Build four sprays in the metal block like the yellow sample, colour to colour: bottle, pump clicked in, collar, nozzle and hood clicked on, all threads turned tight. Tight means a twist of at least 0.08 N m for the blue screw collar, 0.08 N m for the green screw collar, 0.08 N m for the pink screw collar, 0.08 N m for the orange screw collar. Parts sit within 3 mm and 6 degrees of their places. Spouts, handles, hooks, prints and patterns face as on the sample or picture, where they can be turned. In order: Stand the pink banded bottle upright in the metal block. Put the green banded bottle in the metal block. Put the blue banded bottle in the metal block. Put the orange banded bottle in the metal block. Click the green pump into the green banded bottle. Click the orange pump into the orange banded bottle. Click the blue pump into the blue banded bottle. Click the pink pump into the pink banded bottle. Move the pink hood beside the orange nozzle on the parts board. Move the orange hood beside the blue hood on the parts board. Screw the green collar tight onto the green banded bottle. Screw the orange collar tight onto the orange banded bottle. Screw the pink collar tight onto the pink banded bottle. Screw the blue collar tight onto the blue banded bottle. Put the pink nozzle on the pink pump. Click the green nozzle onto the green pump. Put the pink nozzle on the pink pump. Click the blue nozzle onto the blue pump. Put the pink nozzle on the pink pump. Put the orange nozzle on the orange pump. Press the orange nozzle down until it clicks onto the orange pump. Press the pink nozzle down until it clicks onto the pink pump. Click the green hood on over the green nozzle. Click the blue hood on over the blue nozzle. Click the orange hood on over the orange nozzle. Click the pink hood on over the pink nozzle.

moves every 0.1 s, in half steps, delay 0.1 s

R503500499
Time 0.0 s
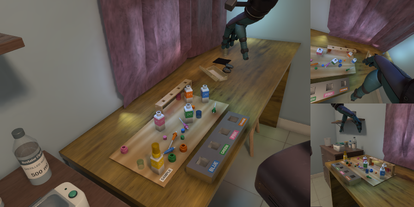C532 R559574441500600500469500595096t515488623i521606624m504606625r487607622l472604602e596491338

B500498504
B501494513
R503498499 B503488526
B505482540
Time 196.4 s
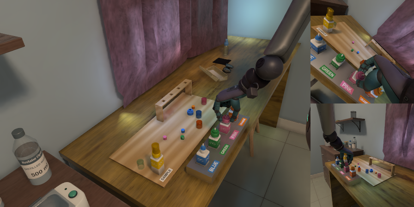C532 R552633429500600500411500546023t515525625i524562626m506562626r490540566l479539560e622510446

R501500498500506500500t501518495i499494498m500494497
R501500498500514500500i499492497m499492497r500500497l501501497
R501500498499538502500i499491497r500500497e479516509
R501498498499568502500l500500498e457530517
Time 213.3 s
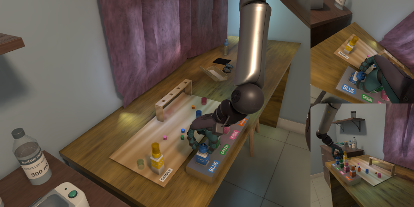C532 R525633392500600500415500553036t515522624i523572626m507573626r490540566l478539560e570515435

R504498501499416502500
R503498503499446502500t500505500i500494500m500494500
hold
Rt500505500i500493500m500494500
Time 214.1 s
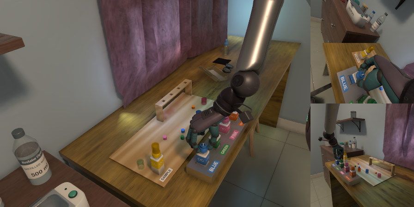C532 R526632393500600500400500496022t515527625i524564626m507564626r490540566l478539560e584509439

Rt501511497i499495498m499497498r500500499l501501498
Rt501516496i499493498m499496498r500500497
Rt501513497i499494498m500496498l501501497
Ri499493498m500495498r500500497
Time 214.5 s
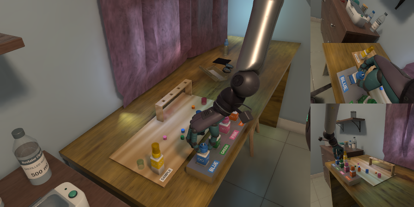C532 R526632393500600500400500496020t515527624i524562626m506563626r490540565l479539558e584510439

R503498499500504500500t501512497r500500497l501500498
R503498499500512500500l500500498
R501498498500534500500t501513497r500500497l500500498e479510494
R501500498500566500500i499492498l500500498
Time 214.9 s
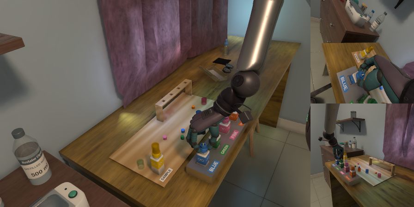C532 R526632393500600500400500498020t515528624i524562626m506563625r490540561l479540556e583510439

R501500498500596500500t502513497m500494498r500501497l500501498e428534480
R503500499501618498500t503514496l500501498
R503500499501628498500t503516496i498492497m500493497r500501498l500501498e400554465
R504500500503634499500r500501498l500501498
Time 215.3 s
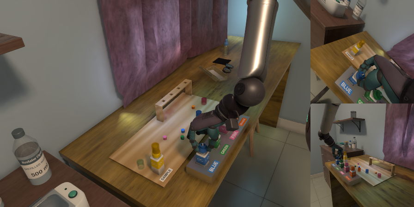C532 R525632393499600499411500545020t514528624i524562626m507563626r490541558l478541553e573514436

R504500500503636499500e413566464
R505500498503636499500r499501499
R503500497501636498500
R503500497501636498500e460560486
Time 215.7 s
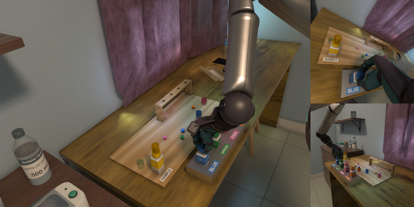C532 R525633393499600500469500595020t514528624i524562626m507563625r490542556l478542551e559524431

R503500499501636498500
R503500499500636500500
R503500499500636500500e500550517
R501500498500634500500
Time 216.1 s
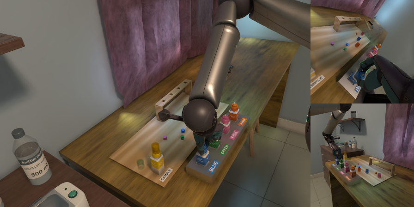C532 R525633393500600500547500588020t514528624i524562626m507563625r490542556l478542551e553534429

R501500498498634499500
R502500501498634499500t504515496r500501499
R502500501500634500500e547532549
R502500501500634500500
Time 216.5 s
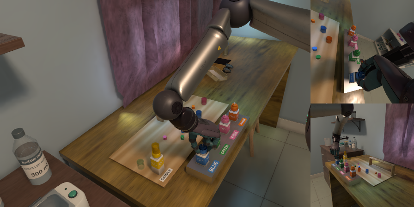C532 R525633392500600500596500527020t514528624i524562626m507563625r490542556l478542551e556540434

R502500501500634500500
R502500501499634502500
R502500501499630502500
R503498499499624502500
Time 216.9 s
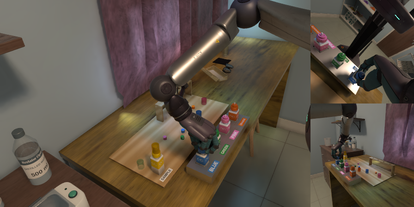C532 R525633392500600500587500450020t515528624i524562626m507563625r490543556l478542551e567544443

R502498501498600499500e584500542
R502498501498570499500
Rt501508498i499495499m500497499
R503500499499504502500t500499500i500499500m500499500
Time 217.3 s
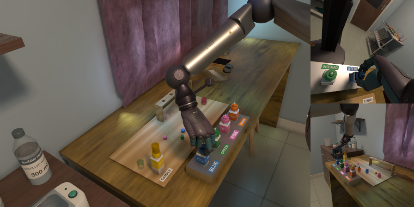C532 R525633392500600500541500409020t515528624i524562626m507563625r490543556l478542551e582543451

R503500499500470500500t500498500i500502500m500502500
R503500499500436500500t500496500i500504500m500504500
R501500498500404500500t500493500i500511500m500509500r500499502l500499501
R501498498500382500500m500509500r500498506l500499503
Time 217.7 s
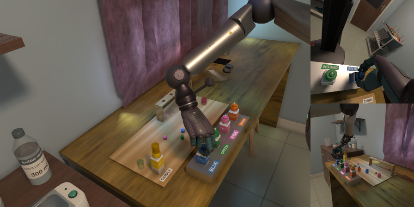C532 R526633392500600500550500413025t515525625i524564626m507565625r490543556l478542551e579544450

R501498498500370500500t500498500i500506500m500505500r500498506
R503498499500366500500i500501500r500498504l501498506
R502498501502364501500r500500505l501499504e426490443
R502498501502364501500r500500504l500500503
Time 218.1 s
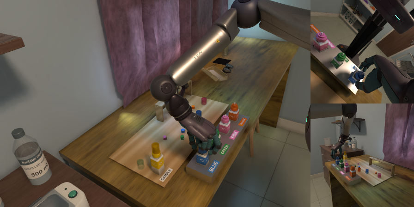C532 R525633392500600499595500468037t515521625i524573626m507572625r490540561l478540555e564543441

R502498501503364499500i500499499l500500502
R502498501503364499500r500500502
R502498501503366499500
R502498501502366501500l501500501e486462475
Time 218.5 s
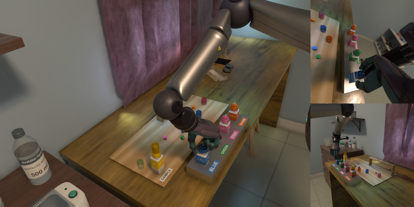C532 R525633392500600500589500546036t515521625i524572625m507572625r490540565l478539558e555540433

R503498499500366500500
R504498500500366500500
R503498499500366500500e521448502
R504498501500366500500
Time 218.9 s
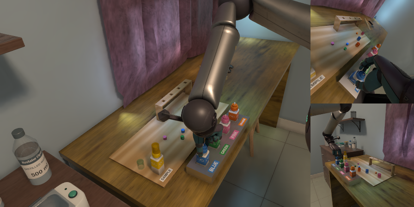C532 R525633392500600500529500596036t515521625i524572625m507572625r490540566l479539559e554532429

R502498501500366500500e549444522
R504498500500364500500
R504498500499364502500e581442534
R504498500499366502500
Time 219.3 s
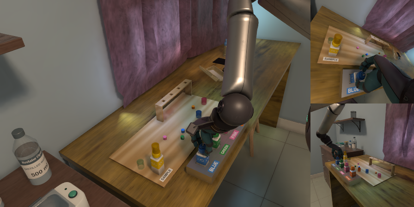C532 R525633393501600500451500587036t515521625i524572625m507572625r490540566l479539559e561522432

R504498500499370502500e600448540
R504498500499378502500
R504498501499400502500
R503498503500430500500
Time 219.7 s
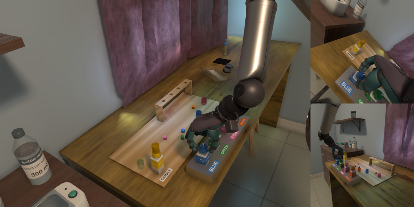C532 R525633392500600500404500528036t515521625i524572625m507572625r490540566l479539559e576513437

R501498503500462500500t500506500i500496500m500495500
hold
Rm500495500
Rt500505500i500496500m500495500
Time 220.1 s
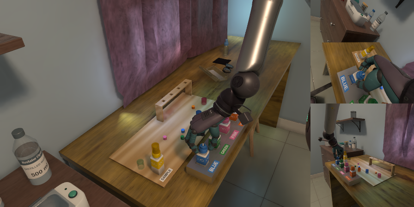C532 R526633393500600501400500497029t515525625i524569625m507569625r490540566l479539559e582510439

Rt500505500i500496500m500495500
Rt500502500m500494500
Rt500500499i500496500m500500499
Ri500496500
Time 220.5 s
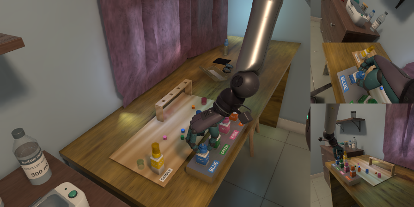C532 R526633393500600500400500497023t515527625i524565625m507565626r490540566l479539559e583510439

Ri500496500
R502500501500508500500t500506499i499500499m499496499e502508505
R503500499500520500500t501513498i499497499m499493499r500500497l500500498e492510503
R503500499500550500500t501514497m499493498
